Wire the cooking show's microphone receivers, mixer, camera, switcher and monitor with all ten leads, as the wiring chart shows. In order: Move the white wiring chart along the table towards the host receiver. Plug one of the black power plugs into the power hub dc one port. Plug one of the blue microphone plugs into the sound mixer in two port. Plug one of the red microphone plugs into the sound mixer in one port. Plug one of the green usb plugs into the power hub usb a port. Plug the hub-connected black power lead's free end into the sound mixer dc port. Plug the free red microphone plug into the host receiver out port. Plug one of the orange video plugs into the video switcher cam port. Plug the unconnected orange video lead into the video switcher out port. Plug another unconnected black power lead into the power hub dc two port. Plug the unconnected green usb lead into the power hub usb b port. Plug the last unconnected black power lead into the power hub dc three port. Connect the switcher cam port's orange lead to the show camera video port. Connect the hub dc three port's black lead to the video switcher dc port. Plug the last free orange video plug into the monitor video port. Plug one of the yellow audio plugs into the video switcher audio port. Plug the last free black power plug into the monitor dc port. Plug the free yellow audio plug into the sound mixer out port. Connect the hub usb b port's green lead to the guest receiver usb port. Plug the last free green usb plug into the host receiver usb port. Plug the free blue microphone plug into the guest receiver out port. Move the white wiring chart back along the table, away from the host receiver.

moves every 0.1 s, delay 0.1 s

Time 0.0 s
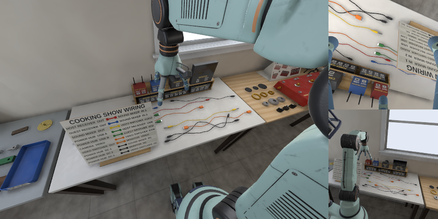C550 R502573340500600499401500487142t500418647i571541647m429541647e542505263 E492551

hold
B500502501
B500506503
B499511506
B498517509
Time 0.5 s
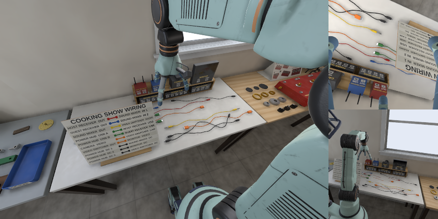C550 R502573340500600499401500487142t500418647i571541647m429541647e542505263 E492551

B498522511
B497527514
B497530516
B497533517
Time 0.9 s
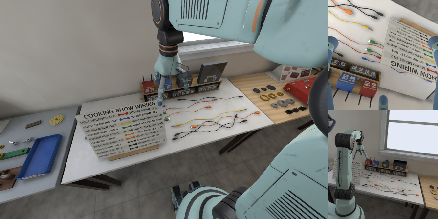C550 R502573340500600499401500487142t500418647i571541647m429541647e542505263 E492551

B497535518
B496536519
B496535518
B497533517
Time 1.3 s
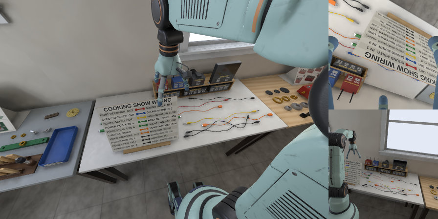C550 R502573340500600499401500487142t500418647i571541647m429541647e542505263 E492551

B497532517
B497529516
B497526514
B498521511
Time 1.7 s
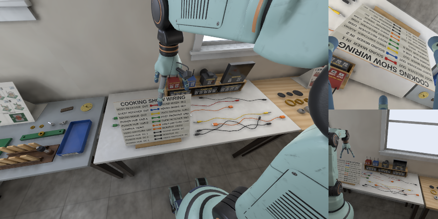C550 R502573340500600499401500487142t500418647i571541647m429541647e543505263 E492551

B499517508
B499511505
B500505503
hold
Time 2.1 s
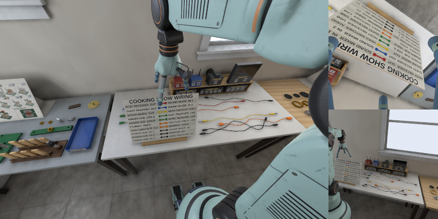C550 R502573340500600499401500487142t500418647i571541647m429541647e543505263 E492551

hold
hold
hold
hold
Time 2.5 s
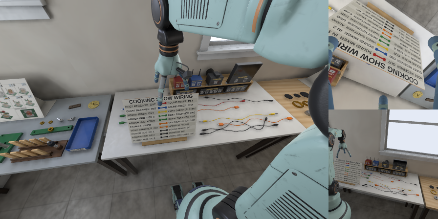C550 R502573340500600499401500487142t500418647i571541647m429541647e542505263 E492551

hold
R500502502502507500500t500502500i498499500m502499500
R499504504503514501500t500512500i490494500m510494500
R498505504503517501500i490494500m510494500
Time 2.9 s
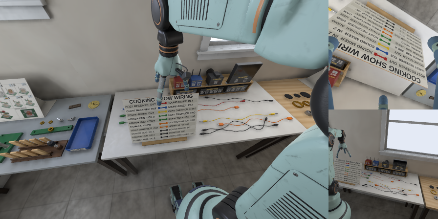C550 R502574341500600502400500497140t500422647i567539647m433539647e542505263 E492551

R498505504504517501500t500510499i491495499m509495499
R498505504504517502500t500507499i491495499m509495499
R499505504504517502500t500506500i490495500m510495500
R499505505504517502500t500506500i489494500m511494500
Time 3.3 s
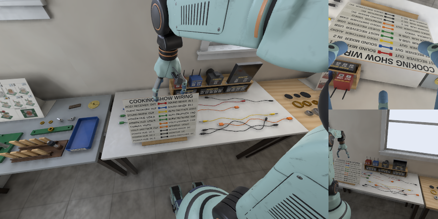C550 R501576343499600508403497524112t500434646i555532646m445532646e543505262 E492551

R498505505504517502500t500506500i489494500m511494500
R498505505503517503500t500507500i490494500m510494500
R498505504503517503500t500508500i490494500m510494500
R498505505504517503500t500508500i490494500m510494500
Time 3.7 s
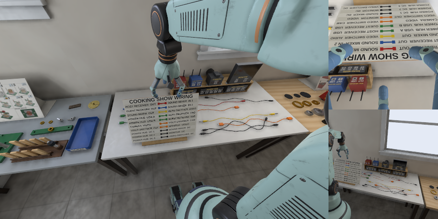C550 R500578345498599513413492548088t500443646i542525647m458525647e543505261 E492551

R498505505504516503500t500509500i490494500m510494500
R498505504503516504500t500509500i490494500m510494500
R497505504503517504500t500511500i490494500m510494500
R497504505504516504500t500512500i490494500m510494500
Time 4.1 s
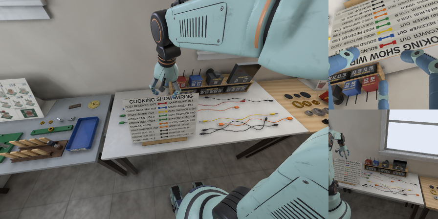C550 R499580348497598519428485568062t500454646i531518647m469518647e543504261 E492551

R498505505504516504500t500512500i496497500m504497500
R498506505503516504500t500512500i496498500m504498500
R497506506503516505500t500502500
R497507506503516505500t500510496i483490493m517490493
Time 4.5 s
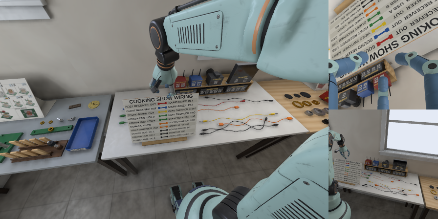C550 R498583350497597525448477582044t500467647i525514647m475514647e543504261 E492551

R498508506503516505500t500505500i499500500m501500500
R498509507504516506500t500515496i485491493m515491493
R497511508504516506500t500499502i508504503m492504503
R497513509503515505500t500498501
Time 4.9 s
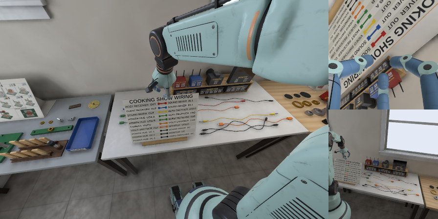C550 R497587354496595531472469591021t500477644i514508643m486508643e542505262 E492551

R497515510502513505500i510506504m490506504
R498514509502508504500t500498501
R499512507501504502500
hold
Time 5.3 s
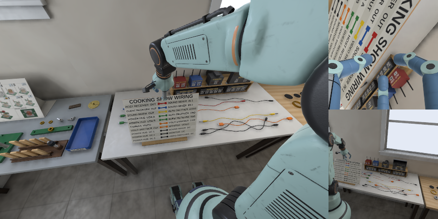C550 R496593357495594533487466593039t500472646i524514647m476514647e541506265 E492551

R499502501
R500500500
hold
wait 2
R499510502
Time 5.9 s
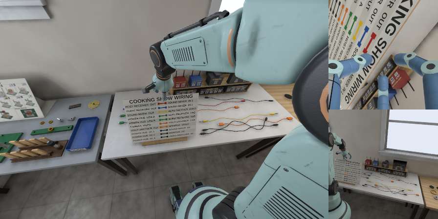C550 R496593358495594534487466593040t500472647i524514647m476514647e541506265 E492551

R499521504
R500522504
R500516501
R500508499
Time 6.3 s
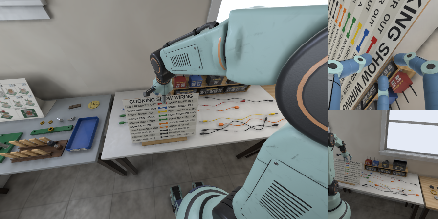C550 R496601359495594533487466593040t500472647i524514647m476514647e539507268 E492551

hold
hold
hold
R500499497499500500500t500505500i496497500m504497500
R501497492498500499500
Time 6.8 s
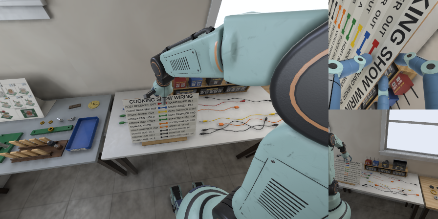C550 R496602358495594533487466593040t500472647i524514647m476514647e539507268 E492551

R502495488496500499500t500505500i495497500m505497500
R502494486494500499500t500505500i495497500m505497500
R502493485493500499500t500505500i495497500m505497500
R502493484493500499500t500505500i495496499m505497499
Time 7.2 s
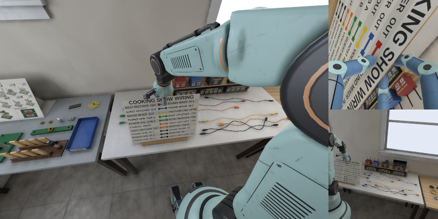C550 R497600353496596527486473595028t500479647i519512647m481511647e540506266 E492551

R503493484492500499500t500505500i494496499m505497499
R503494484492500499500t500505500i495496499m505497499
R503494484492500499500t500505500i495497500m504497500
R502494484492500499500t500505500i495497500m504498500
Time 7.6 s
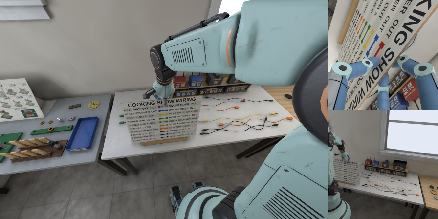C550 R498597346498599516486484598015t500485647i514508647m486508646e541506264 E492551

R502495484492500499500t500505500i495497500m504497500
R502496485492500498500t500505500i495496499m505497500
R502496486493500499500t500500499i494496499m505497500
R502497489494500499500t500499499i494496499m501499499
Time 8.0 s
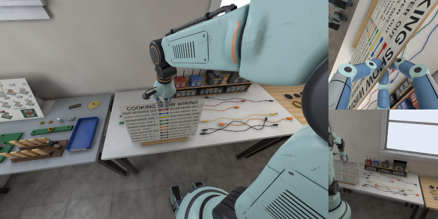C550 R499595338499600504486495599007t500489647i510507648m490507647e541505264 E492551

R502498494496500499500i494496499
Rt500507497i495496496m506495496
Rt500515494i485490489m517490490
R500500499t500522488i478485480m525485482
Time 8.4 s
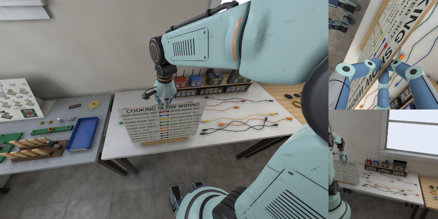C550 R499594336500600500486500599003t500489646i506505647m492505646e541506264 E492551

Rt500522487i476484479m524485481
Rm524485481
Rt500520488i477485480
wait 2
R500491501
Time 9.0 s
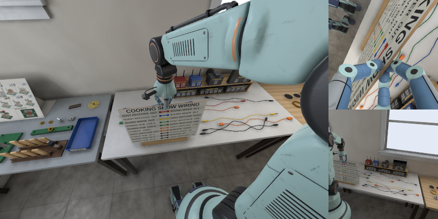C550 R499594336500600500486500599000t500490646i505505646m495505645e541506264 E492551

R500482504
R499476511t500521487
R497474519
R496480528
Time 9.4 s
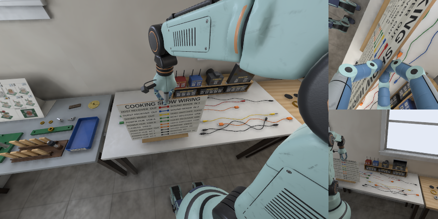C550 R499585341500600500486500599000t500490646i505505646m495505645e540506266 E492551

R495488534
R496493532
R496495527
R497496520
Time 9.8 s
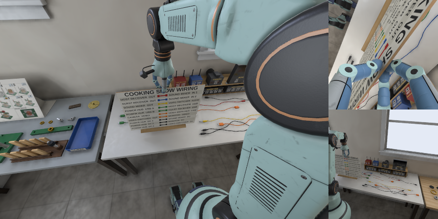C550 R497582354500600499486501599000t500491646i505505646m495505645e535511276 E492551

R498497515
R499498508
R500499502
hold
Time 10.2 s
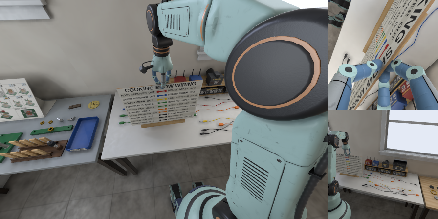C550 R496581358500600500486500599000t500490646i505505646m495505645e534513280 E492551

hold
B501500500
B507504500
B518510499
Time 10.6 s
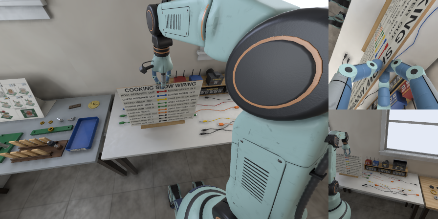C550 R496581358500600500486500599000t500490646i505505646m495505645e533513281 E492551

B530517499
B541523499
B548527499
B551529498
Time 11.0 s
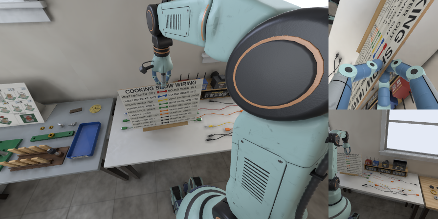C550 R496581358500600500486500599000t500491646i505505646m495505645e534513280 E492551

B551529498
B547527499
B539522499
B529516499
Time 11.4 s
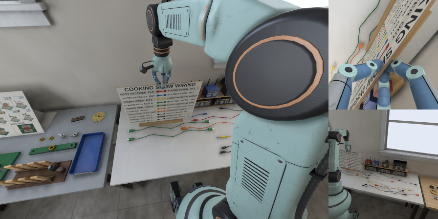C550 R496582358500600500486500599000t500490646i505505646m495505645e535512279 E492551

B518510500
hold
hold
hold
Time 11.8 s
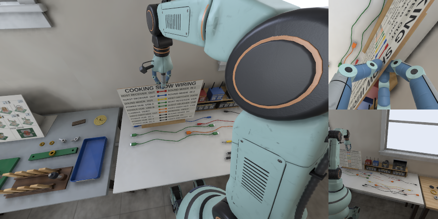C550 R496581358500600500486500599000t500490646i505505646m495505645e534513280 E492551

hold
hold
hold
hold
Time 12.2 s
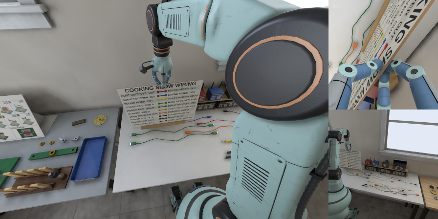C550 R496581358500600500486500599000t500490646i505505646m495505645e534513280 E492551

R497498504
R492499511
R487499517
R485499520
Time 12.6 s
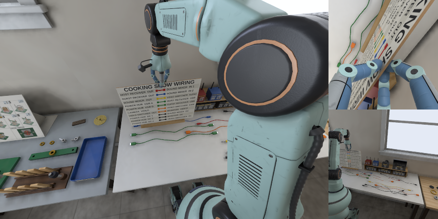C550 R493581363500600500486500599000t500490646i505505646m495505645e531516285 E492551

R484499521500501500500
R483499522
R482501523
R483503523
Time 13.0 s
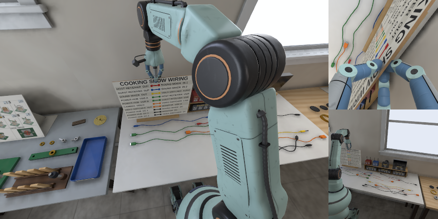C550 R486581373500600499487501599000t500491646i505505646m495505645e525525295 E492551

R486509519
R489514515
R493514510
R496513505
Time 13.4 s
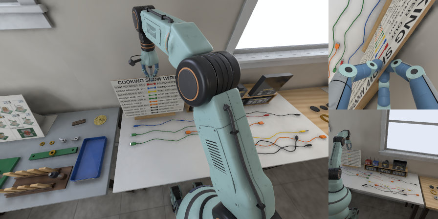C550 R481587379500600499487501599000t500490646i505505646m495505645e520533303 E492551

R498511501
R500508500
R500503500
hold
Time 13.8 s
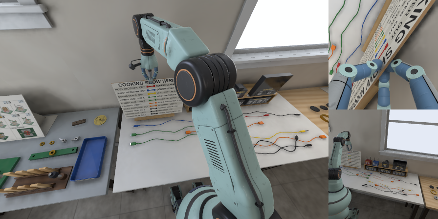C550 R480591380500600500487501599000t500490646i505505646m495505645e520534303 E492551

hold
hold
R501499500
hold
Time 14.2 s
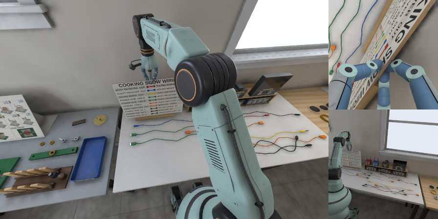C550 R480591380500600500487500599000t500490646i505505646m495505645e520533303 E492551

R500501500
R500503500
R500504500
R500504500
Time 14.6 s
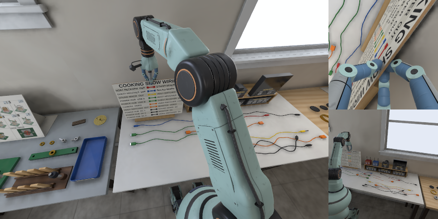C550 R480593380500600500487500599000t500490646i505505646m495505645e520533303 E492551

R500505499
R500505499
R500497500
hold
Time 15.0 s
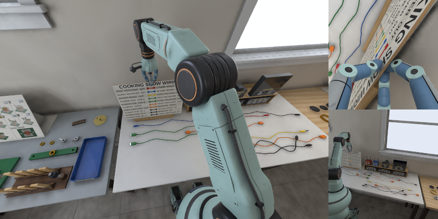C550 R480594380500600500487500599000t500491646i505505646m495505645e520533303 E492551

hold
hold
hold
hold
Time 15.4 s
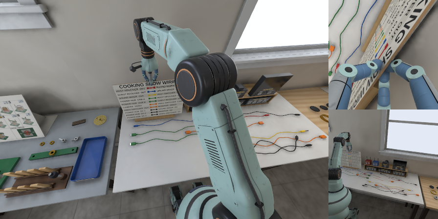C550 R480594380500600500487500599000t500491646i505505646m495505645e520533303 E492551

R501501506503500501500t500519489i479486482m521486483
R501502514507500501500t500507494i491493490m509493491
R501503518509500501500t500491499i509503498m491503499
R499504520509500502500t500483501i518508501m483508502
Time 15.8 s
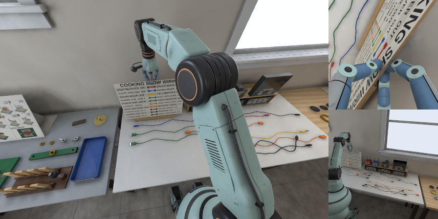C550 R480595385499600508487492599002t500488645i506505644m494505644e520533303 E492551

R498505520509500502500t500483501m483508502
R498507520510500501500i515508503m484508503
R497509519510500501500t500497500i510505501m489505501
R497509519509500501500
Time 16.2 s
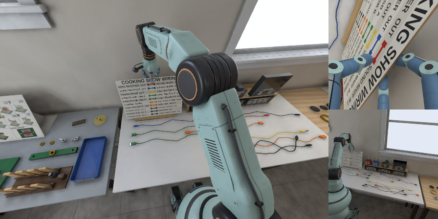C550 R480598395497598521487478597041t500472646i525515647m475515647e520534303 E492551

R497509518509500502500
R497509517508500502500
R498507513506500501500i500499500m500499500
R498504509505500500500i499498499m502498499
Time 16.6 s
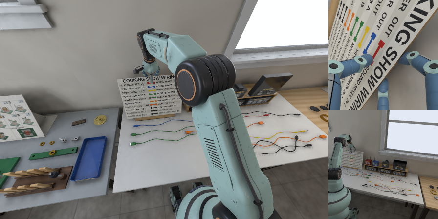C550 R478601402495595532488468594045t500473646i528516647m472516647e520535305 E492551

R499499506i498497499m503498499
R500493503i497497499m504497499
R500486502i497497500
R500481499i496497500m503497500
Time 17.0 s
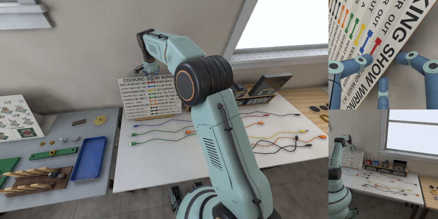C550 R478598405495594534487466593041t500473646i526514646m475514646e520536305 E492551

R502479487i498499500m502499500
R504478474
R505481463
R506488458i500501500
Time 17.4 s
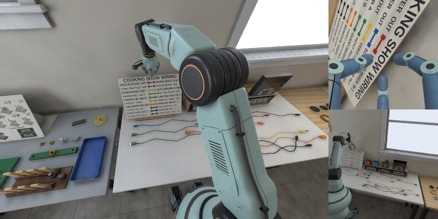C550 R479590395495594535487465593038t500473646i523513646m477513646e523526296 E492551

R506492462
R505494470
R503497483
hold
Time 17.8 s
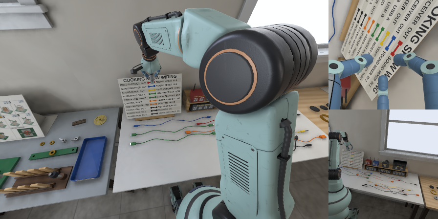C550 R482587382495594535487465593038t500473646i523513646m477513646e528517285 E492551

hold
hold
hold
Rt500492503i507504503m493504503
Rt500475505i522513505m478513505
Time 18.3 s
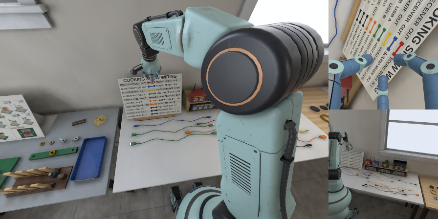C550 R482587381496594534487465593038t500473646i524514646m476513646e528517285 E492551

Rt500457503i537522503m462522503
Rt500458498i540523497m460523497
Rt500469495m472517495
hold
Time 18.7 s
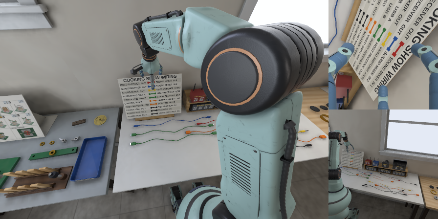C550 R482587382496594534487466593126t500428650i561536650m438535650e528517285 E492551

Ri506503498
Rm498501499
hold
R502500498t500505500i494497500m505497500
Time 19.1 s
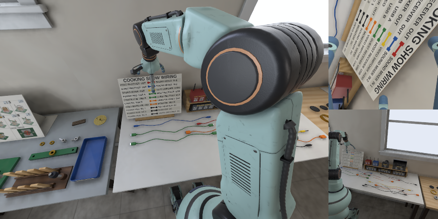C550 R482587382496594534487466593142t500418647i571541646m430541647e528517285 E492551

R515502490499500500500t500513500i489494500m510494500
R529504480498500500500i490494500m510494500
R539504473497500500500t500509500i491495500m509495500
R543505470497500500500t500506500i490494500m509495500
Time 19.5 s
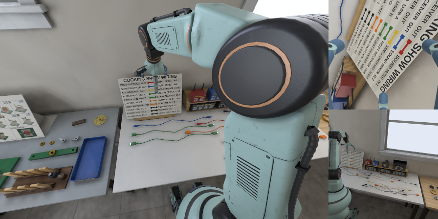C550 R490588375495594533487467594123t500430647i560535647m440535647e535511278 E492551

R543505470496500499500t500505500i490494500m509494500
R543505471496500499500t500505500i490495500m509495500
R544506471496500499500t500506500i490494500m509495500
R544506470496500499500t500507500i490494500m510495500
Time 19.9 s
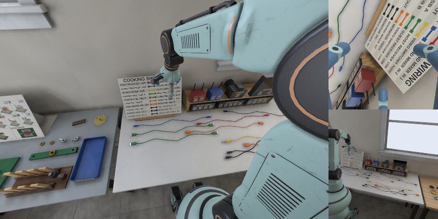C550 R509591362495596528487471595102t500437647i549529647m450529647e543505265 E492551

R544505470496500499500t500508500i490494500m510494500
R543505470496501498500t500509500i490494495m510494497
R541505471496501498500t500509500i490494491m510494493
R538505474496500499500t500508500i489494487m510494489
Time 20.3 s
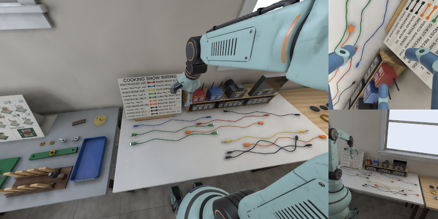C550 R528593348496597524488476596076t500447647i536521645m462522646e548503252 E492551

R523503485t500510497i490494490m510494488
R507501496t500512492i491495494m510494492
Rt500512489i491495498m509495496
Rt500512489i489494499m509495499
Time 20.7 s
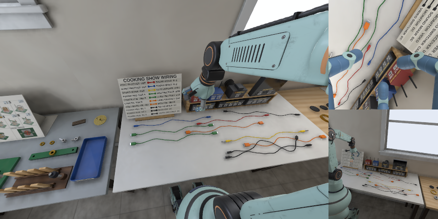C550 R536594343496598521487479597048t500461642i524514633m475515633e548502248 E492551

Rt500510493i489494500m511494500
Rt500508496i495497500m509495500
Rt500506499i496497500m505497500
Rt500505500m503498500
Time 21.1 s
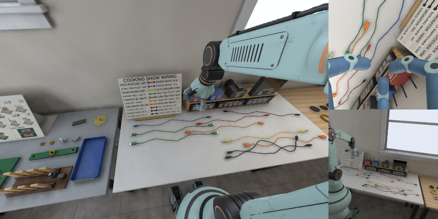C550 R536594343497598521487479597024t500473633i515508633m485509633e548502249 E492551

Rt500505500i498499500m502499500 B500497500
Rt500507500 B499493500
Rt500506500 B498489500
Rt500506500 B497486500
